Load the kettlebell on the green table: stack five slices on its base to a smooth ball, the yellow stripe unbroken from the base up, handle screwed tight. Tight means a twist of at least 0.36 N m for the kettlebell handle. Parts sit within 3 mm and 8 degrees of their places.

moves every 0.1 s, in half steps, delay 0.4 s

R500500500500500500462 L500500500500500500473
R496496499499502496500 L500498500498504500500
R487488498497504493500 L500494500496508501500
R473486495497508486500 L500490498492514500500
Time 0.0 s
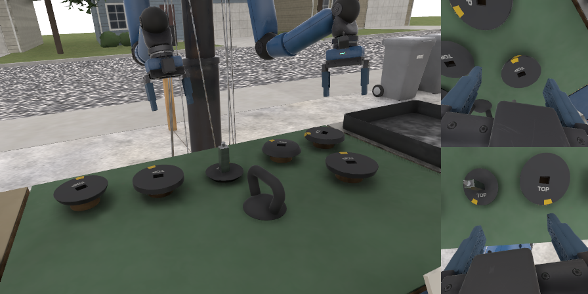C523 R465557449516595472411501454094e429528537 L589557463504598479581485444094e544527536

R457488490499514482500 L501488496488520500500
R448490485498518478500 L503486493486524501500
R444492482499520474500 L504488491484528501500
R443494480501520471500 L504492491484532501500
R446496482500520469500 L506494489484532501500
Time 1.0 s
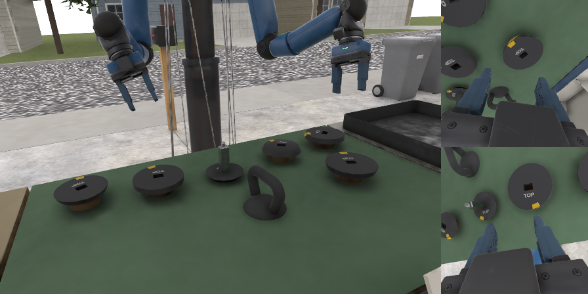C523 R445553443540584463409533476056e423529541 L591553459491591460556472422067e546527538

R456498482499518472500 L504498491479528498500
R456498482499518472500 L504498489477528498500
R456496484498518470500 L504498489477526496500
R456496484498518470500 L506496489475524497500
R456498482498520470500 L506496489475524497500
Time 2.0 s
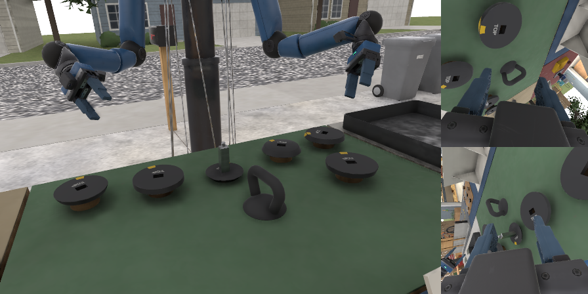C523 R420552434564551443439579503056e417528539 L594552453468570436510436424067e551526539

R447502477501518471500 L504500487469516496500
R451506479501516473500 L504502487469514496500
R459508479501514475500 L504502487469512496500
R472510481503510481500 L501502486471510495500
R487510486504506487500 L500504488473508495500
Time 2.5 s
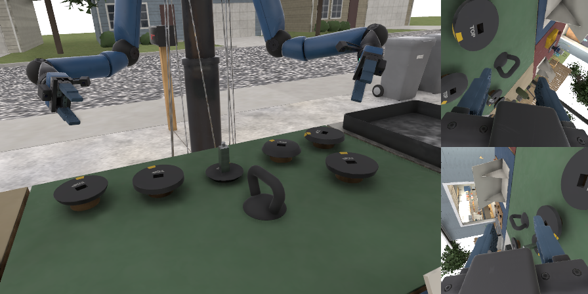C523 R406552428566532432467594511056e411527535 L595551450457552426494417445067e554525538

R497506493503502493500 L498506490479506498500
R500502498502500498500 L499506492486504499500
R500500500 L499504496492502500500
L498502498496500501500
L498500500
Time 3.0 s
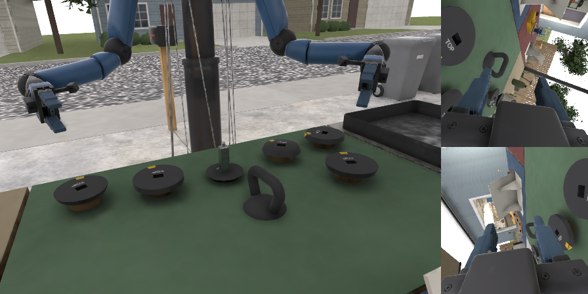C523 R398554423564521426486598515056e406525530 L595552446451532419486405471067e558524537

hold
hold
R500502500 L500502500
R500512500e500514502 L500512500e500514500
R500526500e502528502 L500524500e500528500
R500536500e500538502 L500536500e500538500
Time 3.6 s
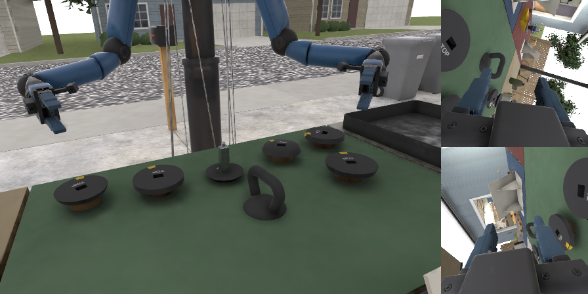C523 R398554423564521426486598516056e406525530 L595553445450527418486404477067e559523537

R500544500e500540500 L500546500e500540500
R500552500e500540498 L500552500e502540500
R500546500e500540500 L502544500e500540500
R500538500e500542502 L500538500e500540500
R500538500e500542502 L500538502e498542500
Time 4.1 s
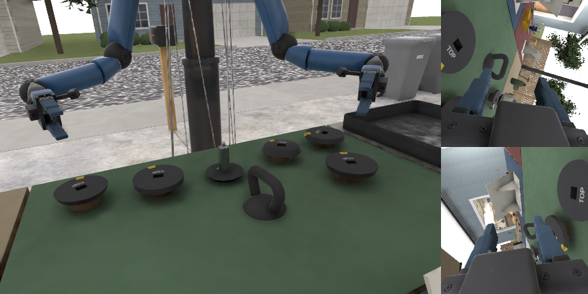C523 R398560423564521426486598516056e406530529 L595559445450527418486404477067e559528536

R500542500e500542500 L500544502e500542500
R500542500e500542502 L500542500e500542500
R500542500e500542502 L500542500e500542500
R500542500e500542502 L500542500e498542500
R500540500e500542502 L500540500e498542500
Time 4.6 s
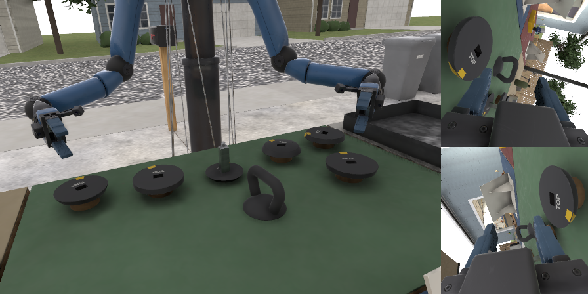C523 R398573423564521426486598516056e406541529 L595571445450527418486404477067e559540536

R500538500e500542502 L500538500e498542500
R500540502e500542502 L500540500e498542500
R500536502e503542504 L500536500e498542500
R498524500e503538504 L500524500e496538503
R498510500 L500510500
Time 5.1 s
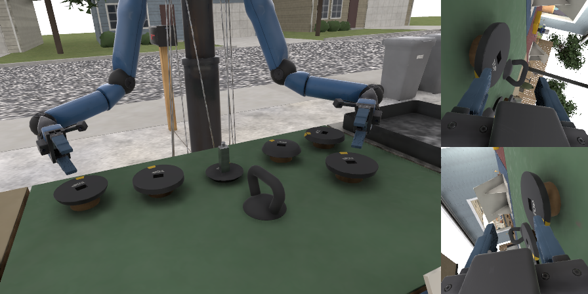C523 R398585423564521426486598516056e406553529 L595583445450527418486404477067e559552536

R500502500
hold
hold
hold
R508506488500502500500
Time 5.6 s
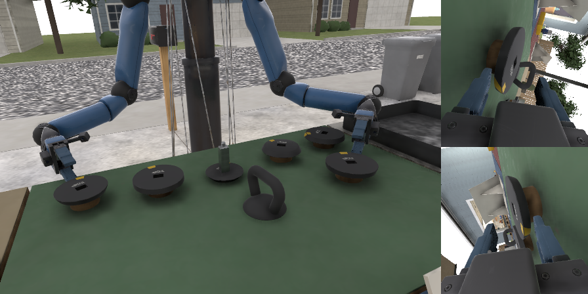C523 R398592423564521426486598516056e406563530 L595591445450527418486404477067e559562537

R518510476
R523510473
R520506476500500500460
R512502488500500500460
R502498498500500500460
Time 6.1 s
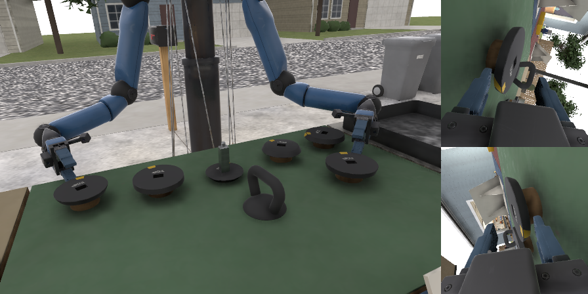C523 R399593421564521426487598516056e406563529 L595591445450527418486404477067e559561536

R498496502500500500462
hold
L500500502
hold
R500496502500500500492
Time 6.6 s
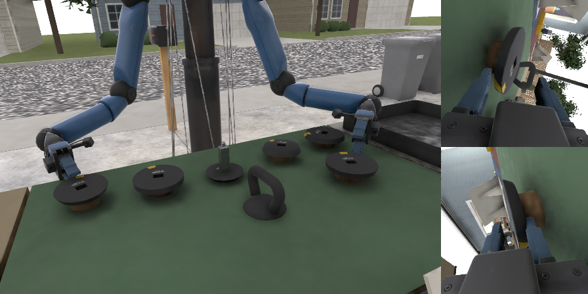C523 R402595417564521426487598516028e406562526 L595591445450527418486404477067e559561536

R500498502500500500492
R495498507
R483494519
R480492524
R487494517
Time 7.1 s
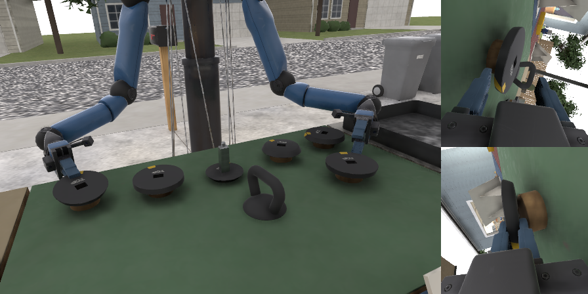C523 R402594417563521426487598516016e406562526 L595591445450527418486404477067e559561537

R494498509500500500540
R497504505
R498506502
R498508502
R501506496
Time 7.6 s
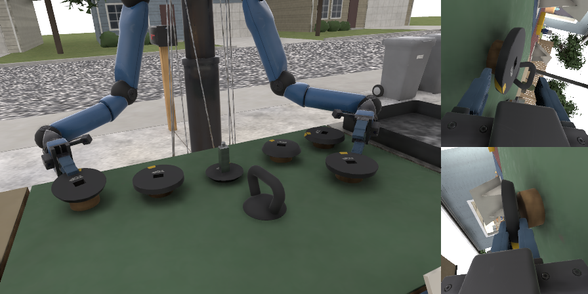C523 R400593420563520425487598515016e406563528 L595591445450527418486404477067e559561537

R508502488
R515506485
R517506483
R513502485500500500460
R505494495500500500460
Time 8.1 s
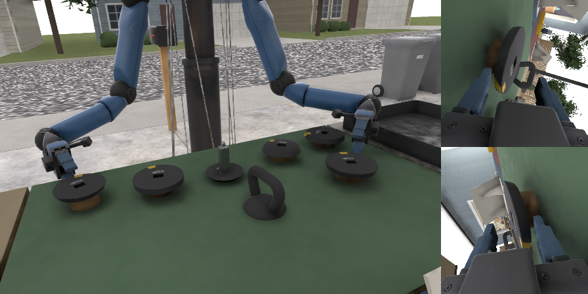C523 R400595420563520425487598515056e405562528 L595591445450527418486404477067e559561537

R500490500500500500460
R498490502
R500488500500500500460
R502492500500500500468
hold
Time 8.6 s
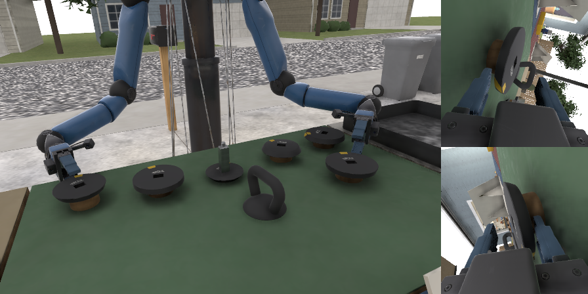C523 R403595416564520426487598516053e406562526 L595591445450527418486404477067e559561537

hold
hold
hold
hold
hold
hold
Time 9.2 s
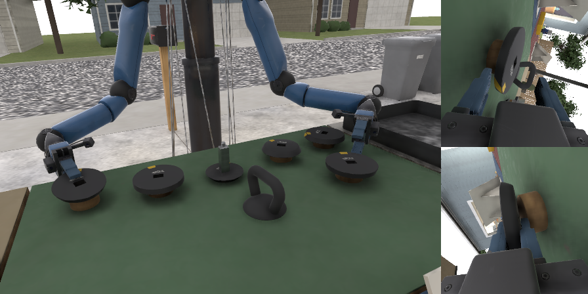C523 R403594416564520425487598516021e406562526 L595591445450527418486404477067e559561537

R500494502
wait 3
R503482504498504500500
R509470506498508498500
R524460510495510495500
R541456515493512495500
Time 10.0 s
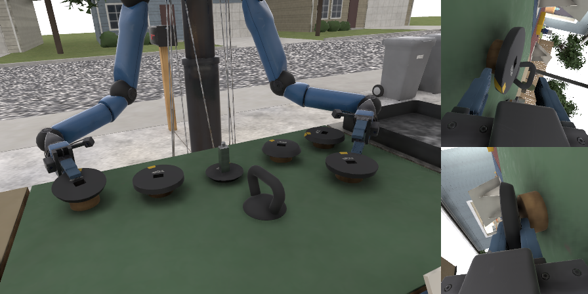C523 R403594416563521426487598516021e406562526 L595591445450527418486404477067e559561537

R563450519489514494500
R578448524488514492500
R587454528488514492500
R591460530486514492500
R593466531486514492500
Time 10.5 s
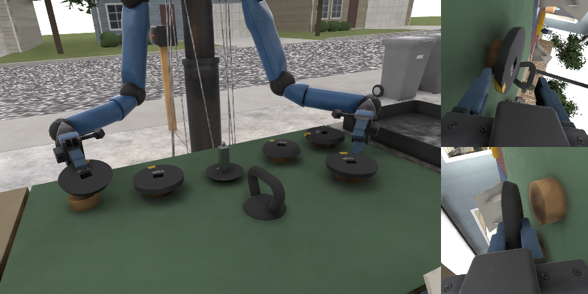C523 R410587418556520419489598516022e413565534 L595591445450528418486404476067e559561537

R593466531487512494500
R593470531487508494500
R595472531487508494500
R598474532489506496500
R600474532489504496500
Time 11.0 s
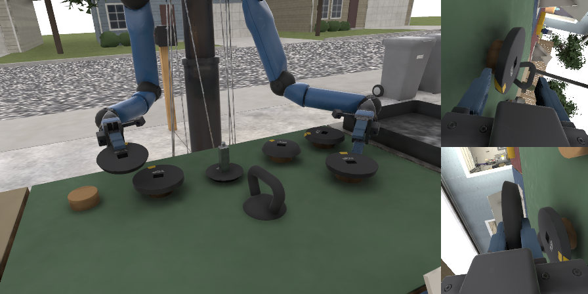C523 R435578425543510410496600509022e423568555 L595591445450527418486404476067e559561537

R599474530487504494500
R599474530487502494500
R599474530489500496500
R597470530489500498500
R589476528491500498500
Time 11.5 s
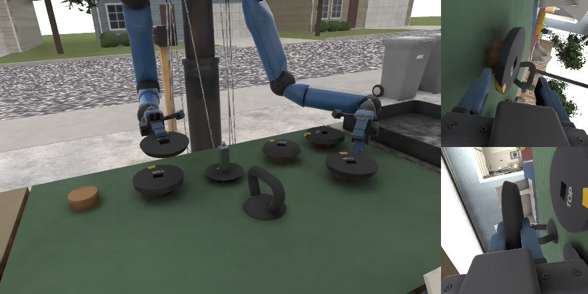C523 R461574433536501407500600501022e420567565 L595591445450527418486404477067e559561537

R580482526491498496500
R565488520
R550498517
R530502511496500499500
R516504507
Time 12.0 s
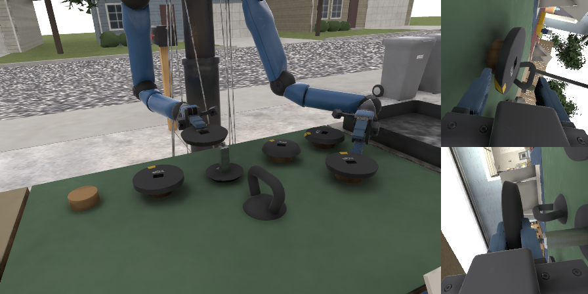C523 R487572441534495406502600495022e418567560 L595592445450527418486404476067e559561537

hold
R500492502
hold
R500490502494502499500
hold
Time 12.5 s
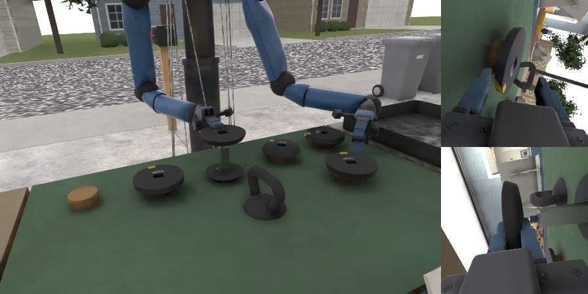C523 R497575444534494406503600494022e421568556 L595592445450527418486404476067e559561537

hold
R498492502495500497500
hold
R500498502
R501506504494498499500
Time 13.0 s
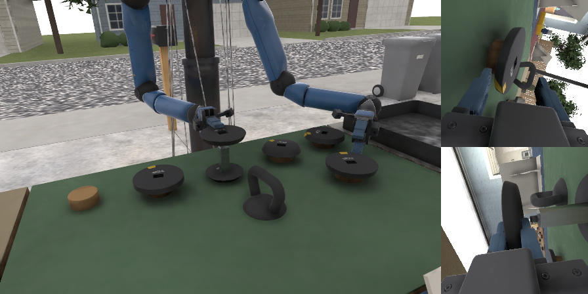C523 R497574444534493406502600493022e421568555 L595592445450527418486404477067e559561537

R501512504
R500514502
R500510502
R500510502
R498508502
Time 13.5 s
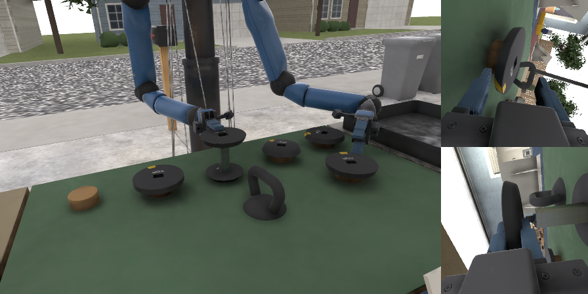C523 R497577444535491407503600492022e421568555 L595592445450527418486404477067e559561537

R498508502
R500504502
hold
hold
R500506502502500500531 L492504489
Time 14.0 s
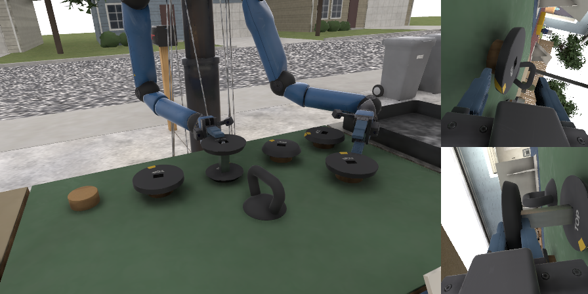C523 R497582444535492407503600492022e422568555 L595591445450527418486404477067e559561537

R500516502504500501500 L483510477
R498520500504500501500 L482510471
R500518500502500502500 L483508475502500498460
R498524502504500501500 L492500487502500498460
R500518502504500501500 L498494498500500500460
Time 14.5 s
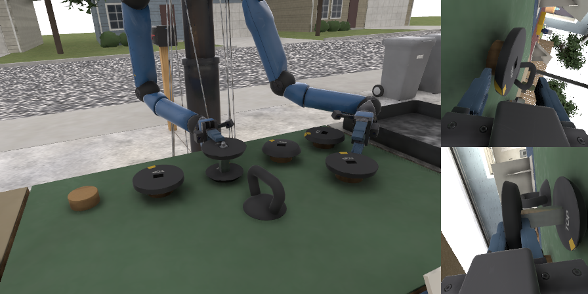C523 R497586444535495406502600495022e422568554 L594592443450527418486404477067e559561536

R501512504 L500492502498498500460
L500488502498500500461
R498498502
L500492500
L500494502500500500472
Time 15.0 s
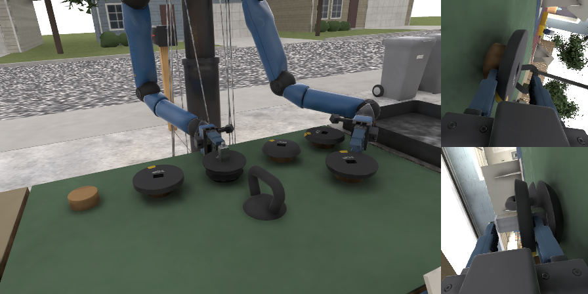C523 R497592444535500406500600500054e423568554 L591594439450528418485404476042e558561534

hold
R497498505 L501496504
R492498514 L507494515
R489498527 L513490526
R488502535 L513490524
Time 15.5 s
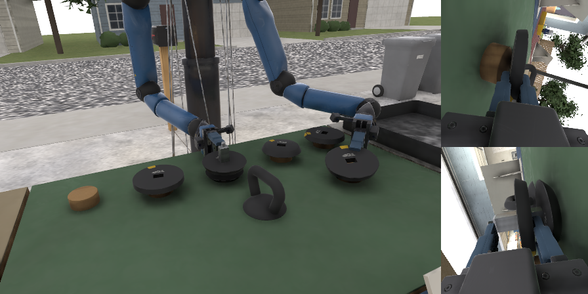C523 R497592444535500406500600500054e423568554 L591593439450528418485404476016e558561534

R487506541 L507494515500500500540
R486500543 L503500507502500498540
R482498546 L501506506502500498540
R487494539 L501512506502500498540
R491498526 L500510500502500500534
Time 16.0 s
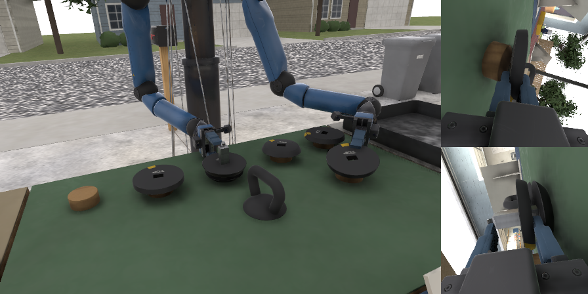C523 R495593449534500406500600500054e420568556 L593592441450527418486404477016e558561535

R494502513 L494506491
L488508482
L486508478
L486506480500500498460
L494498489500498498460
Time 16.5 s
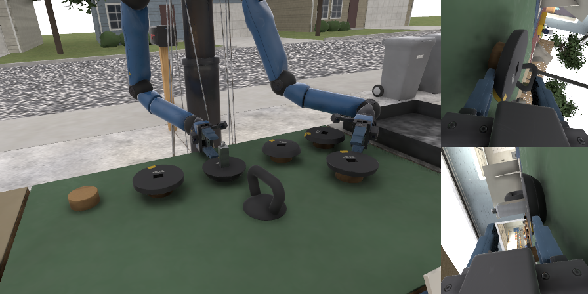C523 R492593458535500406500600500053e413567561 L593594442450528418486404476056e559561535

L498490498500500500460
L500486502
L500482500498500500460
L500486498498500500460
L498492500500500500472
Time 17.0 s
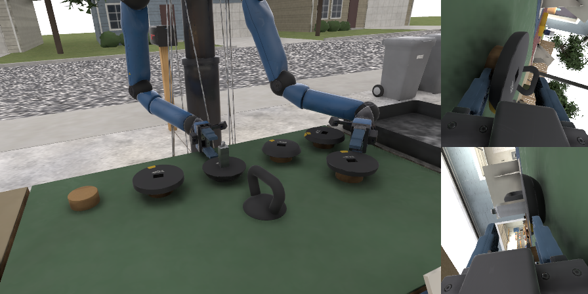C523 R492593458535500406500600500053e413567562 L590595437451528418485404476064e558561533

hold
hold
hold
hold
R498500502
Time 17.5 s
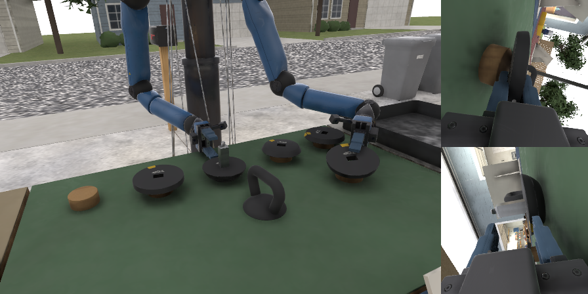C523 R492593458535500406500600500053e413567562 L590593437450528418486404476021e558561534

hold
R498500502
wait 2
R486494503500498500503 L498486500500496500500
R472488501502496502500 L493476497500492500500
R454486492507494503500 L480462490496488501500
R438488483509494504500 L463454485494484501500
R431490478511494506500 L444450482491482504500
R430494475511492506500 L428444483487480505500
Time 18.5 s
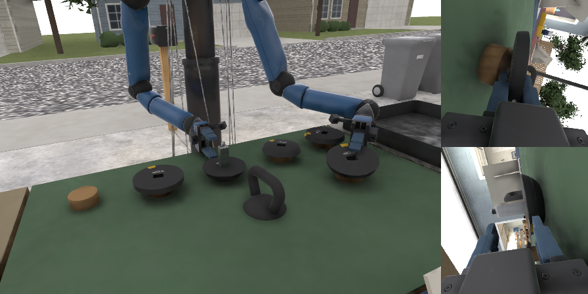C523 R490593458535500406500600500053e412567563 L590593437451528417486404475021e557562534

R432494474509490504500 L416450485485480505500
R436494473507490505500 L408456487481480506500
R438498473507488505500 L405464492481480506500
R435500469507486503500 L404466498483482505500
R428500465505484503500 L403468506482486503500
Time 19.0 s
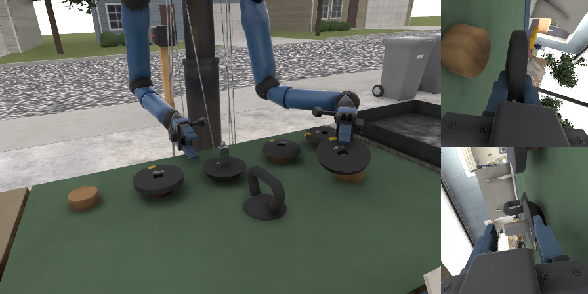C523 R475591453541511409495599509056e411565574 L578584432466527410490404475022e542566543

R424502462503482504500 L402470510480488502500
R432504462502482502500 L401472515480490504500
R447508465504484501500 L399474517482492503500
R469512473504486499500 L400476521482496501500
R487512484504490499500 L401476525482498501500
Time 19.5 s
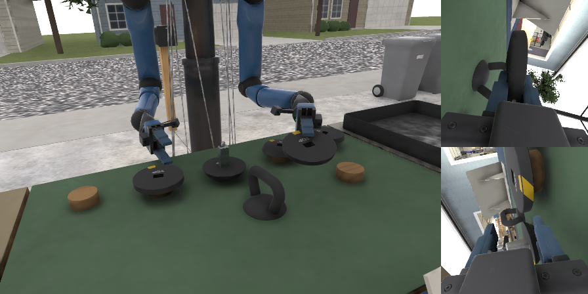C523 R456590444552518416489598514056e422566572 L552577430484515402497401485022e528568560

R497506494 L404478528484500501500
L406476532486502501500
L412474531488504500500
L420478529488504500500
R498498502 L433484525490506500500
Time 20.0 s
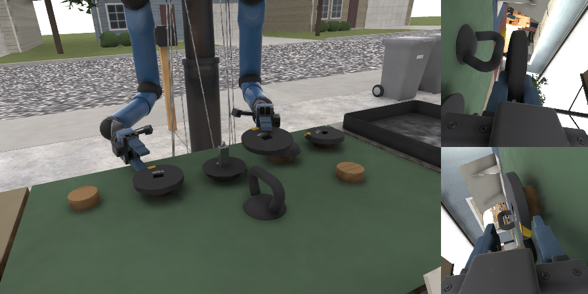C523 R444593435563520425487598516056e424568556 L526574435492501400500400499022e531566573

L449490522492506500500
L468496514
R500498502 L481498510
L491494504
hold
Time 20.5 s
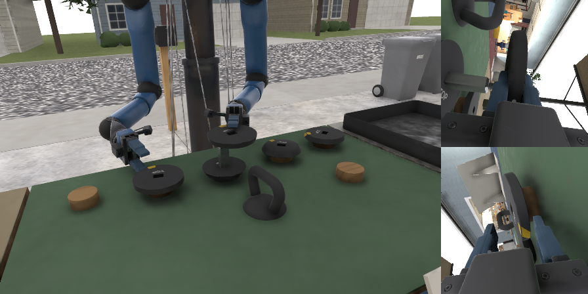C523 R444593435563521426487598516056e424568556 L505574443489495401501400505022e539565576

hold
hold
L498488502492500501500
hold
L499492504492498501500
